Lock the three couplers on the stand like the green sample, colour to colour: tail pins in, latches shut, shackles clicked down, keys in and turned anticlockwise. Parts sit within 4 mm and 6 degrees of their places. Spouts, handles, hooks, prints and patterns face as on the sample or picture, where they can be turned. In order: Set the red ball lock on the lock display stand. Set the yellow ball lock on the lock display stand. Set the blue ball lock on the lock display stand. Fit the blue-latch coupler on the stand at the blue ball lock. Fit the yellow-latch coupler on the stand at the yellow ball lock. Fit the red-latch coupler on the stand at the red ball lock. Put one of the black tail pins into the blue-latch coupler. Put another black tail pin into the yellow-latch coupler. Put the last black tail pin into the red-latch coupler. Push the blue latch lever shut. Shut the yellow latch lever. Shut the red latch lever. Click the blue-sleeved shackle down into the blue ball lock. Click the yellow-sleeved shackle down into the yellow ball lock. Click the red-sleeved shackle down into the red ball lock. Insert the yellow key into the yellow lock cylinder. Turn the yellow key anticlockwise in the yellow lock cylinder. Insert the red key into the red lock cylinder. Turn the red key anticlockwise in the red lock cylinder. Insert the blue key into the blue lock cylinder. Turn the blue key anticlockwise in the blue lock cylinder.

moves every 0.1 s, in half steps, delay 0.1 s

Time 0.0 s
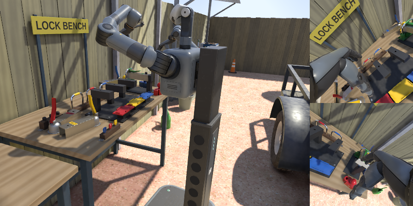C519 R523554703500600499414500552096t517487622i529606624m506607625r482607621e608565669 L451535628499600500586501449096t517513622i529394623m506393625r482393621e443510534

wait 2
L505502503503500497500
L510506510508500492500
L516508517513500485500e495508497
L523510521516500480500e494510493
L530510524521500473500e492516492
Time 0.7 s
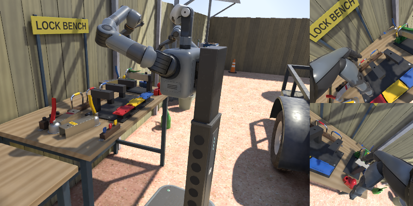C519 R523554703500600499414500552096t517487622i529606624m506607625r482607621e608565669 L456537632512599511586495449096t517513622i529394623m506393625r482393621e442512533

L540508530527500465500e490522490
L544504533532496458500e489524488
L551498534534494449500e489528486
L555490535534492441500e487534487
L555478535536488432500e488532484
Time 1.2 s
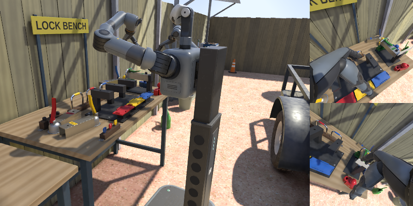C519 R523554703500600499414500552096t517487622i529606624m506607625r482607621e608565669 L469536641547580536582475448096t517513622i529394623m506393625r482393621e439519530

L552462531536484424500e487536480
L545448527536482416500e487542478
L530434522536480406500e488544476
L510424516533476398500e490544476
L486416511529474391500e492544475
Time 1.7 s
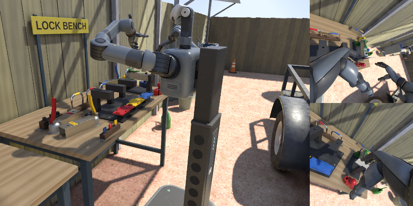C519 R523554703500600499414500552096t517487622i529606624m506607625r482607621e608565669 L481519650576509564553434446096t517513622i529394623m506393625r482393621e436529525

L462414504529472383500e494546475
L431418495528472377500e496550472
L402430485525472373500e495552466
L376450477524472372500e497548468
L356474469526470369500
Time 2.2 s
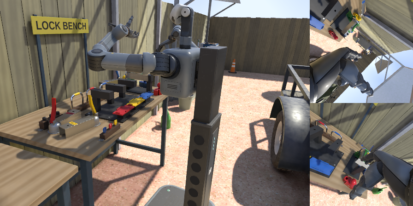C519 R523554703500600499414500552096t517487622i529606624m506607625r482607621e608565669 L454495647505428569474432431096t517513622i529394623m506393625r482393621e435541517

L352492463525474365500
L371498463529482356500e504546489
L399508469532492351500e503536503
L416528474533494353500e503532512
L402562465530488358500e505536503
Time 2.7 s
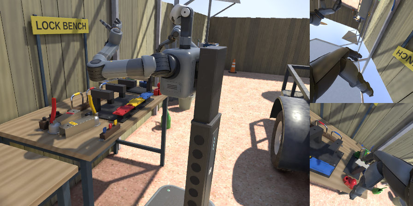C519 R523554703500600499414500552096t517487622i529606624m506607625r482607621e608565669 L422498639422464551443509419096t517513622i529394623m506393625r482393621e436552515

L370600441523474364500
L356628415515464376500
L369644398513458384500e514534452
L398648394511454395500e514526454
L432642396507454404500e515522456
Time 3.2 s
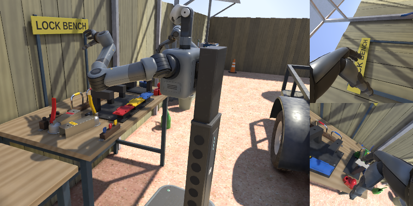C519 R523554703500600499414500552096t517487622i529606624m506607625r482607621e608565669 L387539613426564521523553418096t517513622i529394623m506393625r482393621e439561505

L460632402505456413500e515518458
L480618410501460424500e514516464
L493604415499462433500e513512468
L504588425499466441500e512510473
L512572436497470451500e511506477
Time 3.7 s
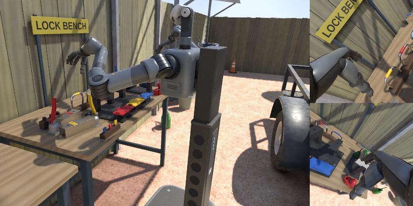C519 R523554703500600499414500552096t517487622i529606624m506607625r482607621e608565669 L385567591472596505572525435096t517513622i529394623m506393625r482393621e443565495

L516558445497476460500
L515542458497480468500
L511530469497486476500
L510520479496490484500
L506510490498496492500
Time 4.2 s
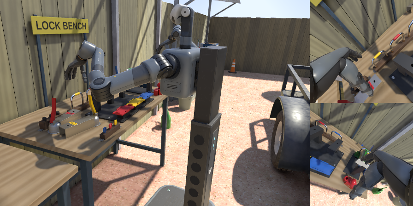C519 R523554703500600499414500552096t517487622i529606624m506607625r482607621e608565669 L390579580499600500586501449096t517513622i529394623m506393625r482393621e445567491

L502502498
hold
hold
hold
R507516511500494498500t500504501i500496501m500496500r500496500
R515536521501486496500t500509502i499491501m500490500r501490500
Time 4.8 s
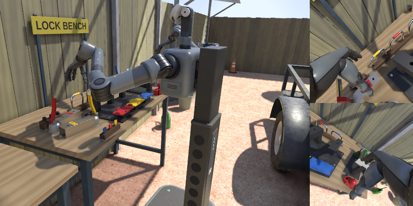C519 R524555704501600499413501550096t517488622i529605624m506606625r482606621e608565669 L390579580500600500586500449096t517513622i529394623m506393625r482393621e445567491

R519550531501474496500t500511501m500488500r501488500
R520554536503464493500i499495500m500495500r500496500
R521558538502456489500t500504500i500496500m500496500r500496500
R519558537503450487500t500507501i500494501m500497500
R516556533503448487500t500501500i500498500m500497500
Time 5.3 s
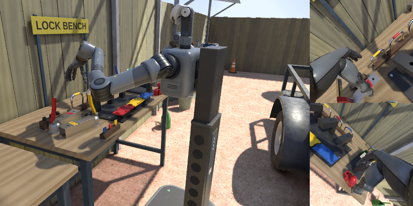C519 R529570714508600503402508517079t517500624i528594625m506595625r483595621e609570667 L390579580500600500586500449096t517513622i529394623m506393625r482393621e445567491

R513554532503446487500m500499500
R511552530503446487500
R507550531503446487500
R503554532503444487500
R497554531503444487500
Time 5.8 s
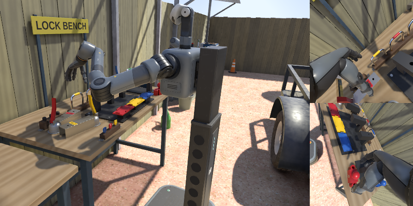C519 R532585722517598511408520466078t517500623i528594625m506594625r483594621e604565672 L390579580500600500586500449096t517513622i529394623m506393625r482393621e445567491

R486554528504446489500
R475554526504450489500
R464548522504456491500
R457542518505462493500
R460540513503472493500
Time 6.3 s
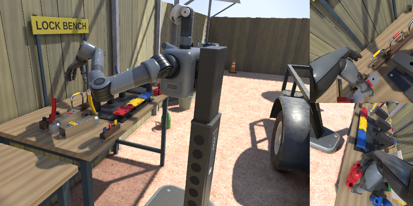C519 R525599729519596522434529431078t517500623i528594625m506594625r483594621e591562679 L390579580500600500586500449096t517513622i529394623m506393625r482393621e445567491

R467538509501480496500
R479534505502490498500
R488526503
R496514501
R500502500500500502500
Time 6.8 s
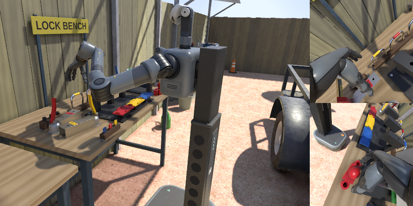C519 R519607731519595524441531425078t517500623i528594625m506594625r483594621e584565680 L390579580500600500586500449096t517513622i529394623m506393625r482393621e445567491

hold
hold
hold
R502518498t500506500i500495500m500495500r500495500
R501536496
R501548496t500506500i500495500m500495500r500495500
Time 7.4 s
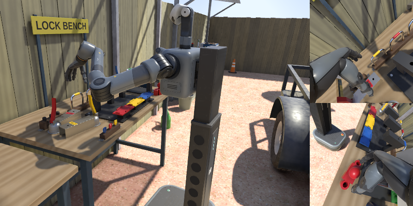C519 R520610731519595524441531425073t517502623i528592625m506592625r483592621e585567679 L390579580500600500586500449096t517513622i529394623m506393625r482393621e445567491

R502548498t500505500i500495500m500495500r500495500
R502544498t500505500i499495500m500495500r500495500
R502536498t500505500i499495500m500495500r500495500
R500526498t500505500i500495500m500495500r500495500
R500518500t500504500i500495500m500495500r500495500
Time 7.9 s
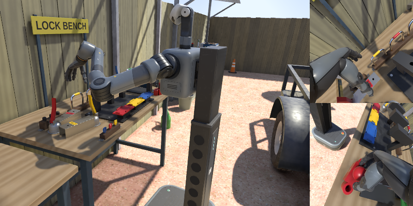C519 R520621730519595524441531425058t517510623i527584625m506584625r484584621e585571678 L390579580500600500586500449096t517513622i529394623m506393625r482393621e445567491

Rt500504500i500495500m500495500r500495500
R500502500t500504500i500495500m500495500r500495500
Rt500504500i500495500m500495500r500495500
Rt500504500i500495500m500495500r500495500
Rt500499500i500495500m500495500r500495500
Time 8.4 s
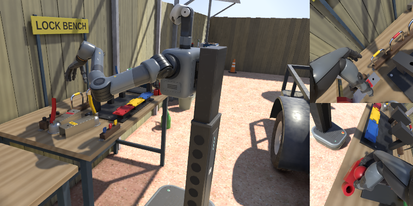C519 R520623730519595524441531425046t517515624i526577625m506577625r485577621e584571678 L390579580500600500586500449096t517513622i529394623m506393625r482393621e445567491

Ri500495500m500495500r500495500
Rt499500500i500499500m500499500r501494500
Rt501514498i500495499m500498499
Rt502528495i499488497m500495498
Rt503536490i499483495m500491497
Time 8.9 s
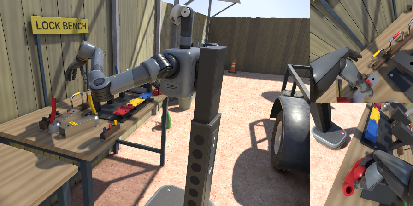C519 R520623730519595524441531425041t517516623i526573625m506574625r485569621e584571678 L390579580500600500586500449096t517513622i529394623m506393625r482393621e445567491

Rt503533491i499483496m500490497
Rt503534490i498480495m500488497r500498500
R497494497
R499476496
R499452494t504533490
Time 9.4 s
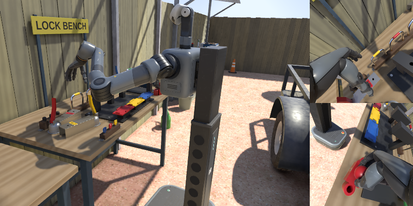C519 R520622730519595524441530425039t516519623i526574625m506575625r486567621e585571678 L390579580500600500586500449096t517513622i529394623m506393625r482393621e445567491

R499424478502498500500m500486495
R497402451
R499406420500496500500
R495418397
R494438382498496500500
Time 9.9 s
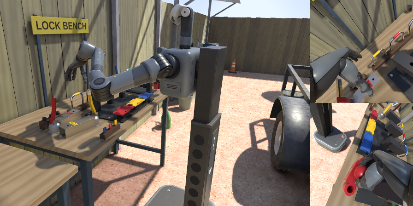C519 R519602715518595525443531424039t516519623i526574625m506575625r486567621e593565677 L390579580500600500586500449096t517513622i529394623m506393625r482393621e445567491

R493452377498494500500e540496485
R490462373498494500500e526496490
R484468372500494500500
R475472372498494500500t506532491i498478494
R469476372498492500500
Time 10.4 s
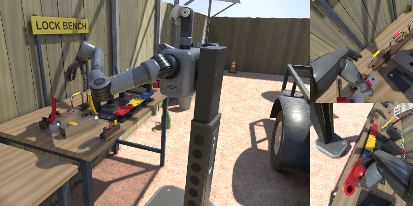C519 R514592679517595526448531420039t517519623i526574625m506575625r486567621e599565675 L390579580500600500586500449096t517513622i529394623m506393625r482393621e445567491

R462482375498492500500
R457486374498492500500
R452490376498492500500
R449492380498492502500
R445494381497492503500e402520518
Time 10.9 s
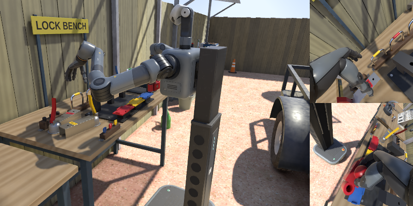C519 R501591646515595528455532417039t518519624i526574625m506575625r486567621e585563680 L390579580500600500586500449096t517513622i529394623m506393625r482393621e445567491

R441494384497494503500e385530509
R433494386498494502500e367530499
R430492389498492502500
R424492390498492502500
R418492391498494502500
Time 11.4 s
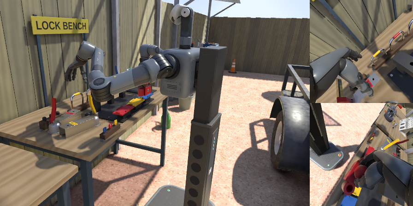C519 R484591620514595528460532414039t518519624i526574625m506575625r486567621e550569679 L390579580500600500586500449096t517513622i529394623m506393625r482393621e445567491

R414494398498494502500
R413496403498494502500
R419504414498496502500
R430514424498496502500
R446524442
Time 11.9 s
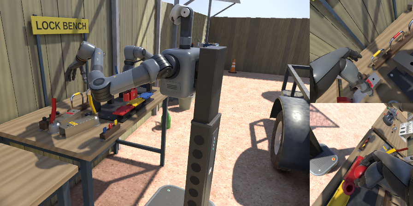C519 R463593596513595529464532412039t518519624i526574625m506575625r486567621e521569665 L389579580500600500586500449096t517513622i529394623m506393625r482393621e445567491

R462530459t503532490m500486496
R478530476
R491524488
R497510497
R500498498
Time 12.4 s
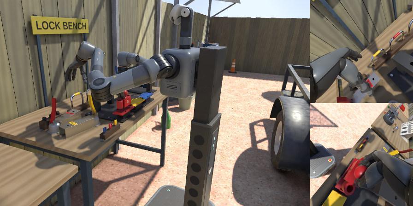C519 R457601590512595529464531412039t517519623i526574625m506575625r486567621e517571661 L390579580500600500586500449096t517513622i529394623m506393625r482393621e445567491

hold
hold
hold
hold
hold
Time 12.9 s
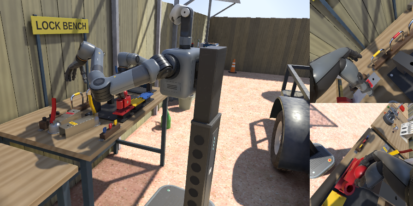C519 R457601590512595529464531412039t517519623i526574625m506575625r486567621e517571661 L390579580500600500586500449096t517513622i529394623m506393625r482393621e445567491

R502492498
R503490497
hold
hold
hold
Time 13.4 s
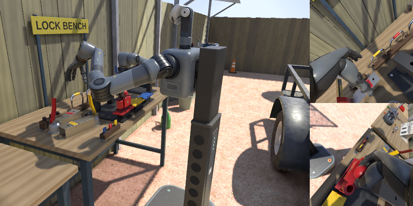C519 R457601590512595529464531412039t517519623i526574625m506575625r486567621e517571661 L390579580500600500586500449096t517513622i529394623m506393625r482393621e445567491

R500506502498500502500
R501520504
R503526503
R502522500
R502516498
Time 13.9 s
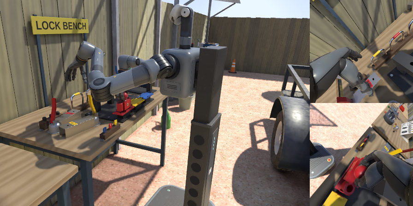C519 R457607591511595528464530412039t517519623i526574625m506575625r486567621e519574661 L390579580500600500586500449096t517513622i529394623m506393625r482393621e445567491

R502512498
R502504498
hold
hold
hold
R502504500t502516497i499489498m500493498
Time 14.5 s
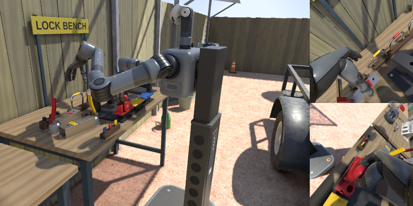C519 R457609591511595528464530412039t516519623i526574625m506575625r486567621e520575661 L390579580500600500586500449096t517513622i529394623m506393625r482393621e445567491

R502502500t501500500i500500501m500499500
Rt500499500i500501500m500501500r500501500
Rt500499500i500502500m500502500r500502500
Rt500499500i500502500m500502500r500503500
Rt500498500i500503500m500503500r500504500
Rt500492500i501508500m500508500r499511500
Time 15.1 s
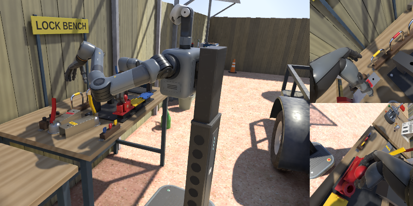C519 R457609591511595528464530412044t516516624i526576625m506577625r485569621e520575661 L390579580500600500586500449096t517513622i529394623m506393625r482393621e445567491

R500496500t501488500i501512500m500512500r499516500
R500476500t501485500i502516500m500516500r499516501 L500500500
R500452502i501511500m500511500r499516500
R507426511m500505499
R513412524i500501499
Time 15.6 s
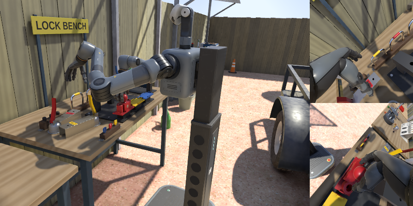C519 R458599592511595528464530412077t517500624i528594625m506594625r483592622e518571662 L390579580500600500586500449096t517513622i529394623m506393625r482393621e445567491

R527428549
R540456569
R540494571
R534520560
R523526540
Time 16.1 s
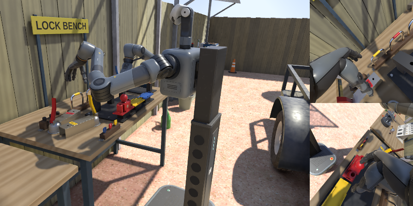C519 R467591607510596528463529412078t517499624i528594624m506594624r483594621e530569672 L390579580500600500586500449096t517513622i529394623m506393625r482393621e445567491

R513520524
R504510509
R501504504
hold
hold
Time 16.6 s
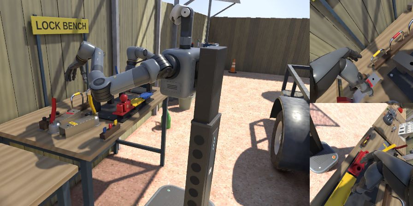C519 R468594610511595528464530412078t517499624i528594624m506594624r483594621e534570673 L390579580500600500586500449096t517513622i529394623m506393625r482393621e445567491

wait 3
R500502500
hold
R500500500
hold
hold
R500496500 L500496500
R500488500e500494498 L500488500e498484498
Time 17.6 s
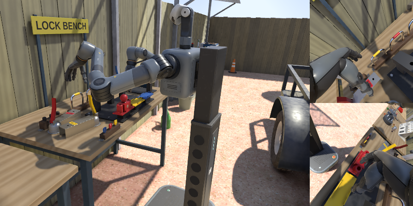C519 R468594610511595528464530412078t517499624i528594624m506594624r483594621e533570673 L390579580500600500586500449096t517513622i529394623m506393625r482393621e445567491

R500476500e500480498 L500476500e500470498
R500464500e500466500 L502464500e500462500
R502454500e498458500 L502454500e498458502
R502452500e498456500 L502450500e497456503
R500456500e498458500 L500454500e498458502
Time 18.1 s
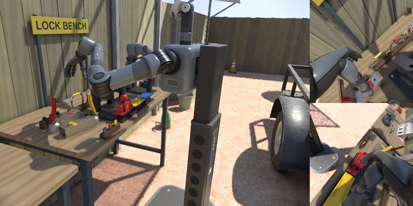C519 R468583610511595528464530412078t517499624i528594624m506594624r483594621e533561673 L390569580500600500586500449096t517513622i529394623m506393625r482393621e445557491

R500460500e500462500 L500460500e500460502
R500462500e500462500 L500462500e500460500
R500464500e500462500 L500464500e500462500
R502462500e500462500 L500462500e500462502
R500458500e500460500 L500460500e500460502
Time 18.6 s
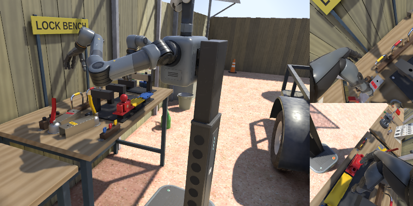C519 R468573610511595528464530412078t517499624i528594624m506594624r483594621e533550673 L390558580500600500586500449096t517513622i529394623m506393625r482393621e445546491

R500460500e500460500 L500460500e500458500
R500462500e500460500 L502460500e500460500
R500460500e500460500 L500458498e500460500
R500460500e500460500 L500460500e500460500
R502460500e500460500 L500460500e500460500
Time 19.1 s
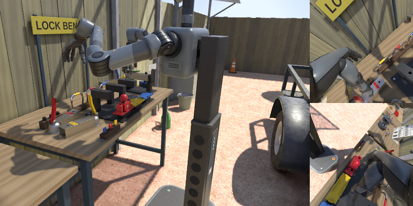C519 R468563610511595528464530412078t517499624i528594624m506594624r483594621e533539673 L390548580500600500586500449096t517513622i529394623m506393625r482393621e445535491

R502462500e502460500 L502462500e500460500
R500466500e502462500 L500466500e502460500
R500474500e504468499 L500474500e502466500
R500488500e502482500
hold
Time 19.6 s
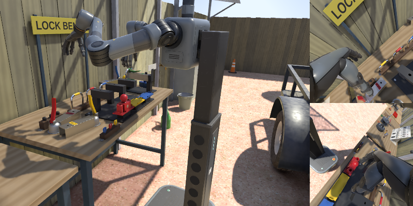C519 R468554610511595528464530412078t517499624i528594624m506594624r483594621e533530673 L390539580500600500586500449096t517513622i529394623m506393625r482393621e445526490

hold
hold
hold
hold
B500500497
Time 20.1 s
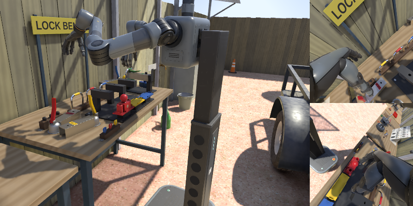C519 R468554610511595528464530412078t517499624i528594624m506594624r483594621e533530673 L390539580500600500586500449096t517513622i529394623m506393625r482393621e445527490

B500500490
B500500480
L501498504 B500500471
B500500462
R503498503 L503498505 B500500455
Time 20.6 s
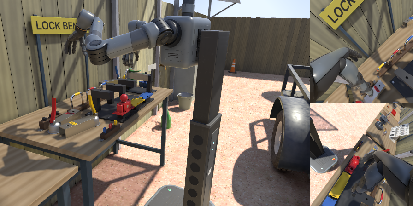C519 R472554615513595527458530414078t517499624i528594624m506594624r483594621e543530674 L391539590500600501582500443096t517513622i529394623m506393625r482393621e440527499

B500500447
R502500502 B500500441
B500500436
L502500502 B500500431
B500500426
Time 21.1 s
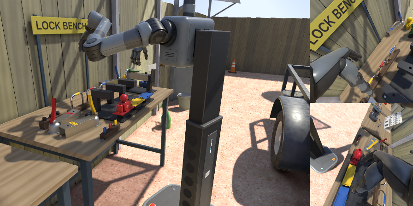C519 R489554634519595523439530427078t517499624i528594624m506594624r483594621e571530674 L405539629500600500566500425096t517513622i529394623m506393625r482393621e431527527

R502498502 B500500422
L502498502 B500500419
B500500417
B500500417
B500500418
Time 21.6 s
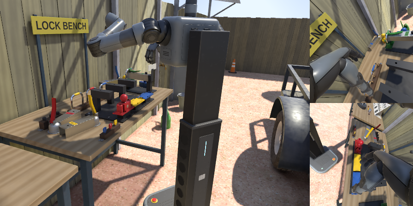C519 R513554649524595517421530446078t517499624i528594624m506594624r483594621e606530664 L431539667500600500544500410096t517513622i529394623m506393625r482393621e428527566

B500500419
B500500422
B500500427
B500500431
B500500436
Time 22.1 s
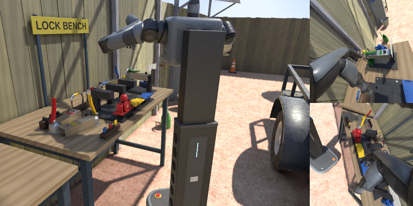C519 R545554657528595509408530474078t517499624i528594624m506594624r483594621e635530645 L473539700500600500513500401096t517513622i529394623m506393625r482393621e437527601

B500500442
L498498498 B500500450
R498500498 B500500457
L498500498 B500500465
B500500474
